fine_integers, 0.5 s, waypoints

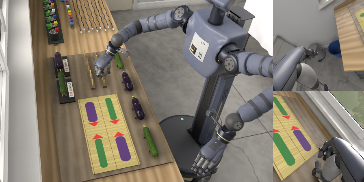R 573 -213 914, 6 4 -100, 96 26 6, 3, tips 18 32 105, 19 56 105, 7 43 73, -10 40 64, -21 39 58. L 430 511 973, 0 0 -100, -97 -22 0, 96, tips 15 12 123, 21 -106 124, 4 -106 125, -13 -107 122, -28 -104 102. Base. Camera 1068 981 2042, -37 -62 -69, -88 46 6
57256,-21350,91409,18958,24737,977,278,1791,3201,10516,1920,5625,10518,660,4333,7266,-993,4023,6449,-2130,3942,5849,42958,51064,97255,-24553,19563,19,9600,1504,1199,12309,2111,-10567,12423,401,-10621,12530,-1255,-10690,12154,-2815,-10437,10222,0,0,0

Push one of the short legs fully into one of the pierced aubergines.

53775,-29097,82831,16655,26170,1607,563,1807,3171,10661,1820,6125,10818,660,4317,7432,-995,4023,6656,-2139,3913,6012,42959,51072,97256,-24550,19560,20,9600,1503,1199,12308,2112,-10567,12423,401,-10621,12530,-1256,-10690,12154,-2817,-10437,10222,1,0,1
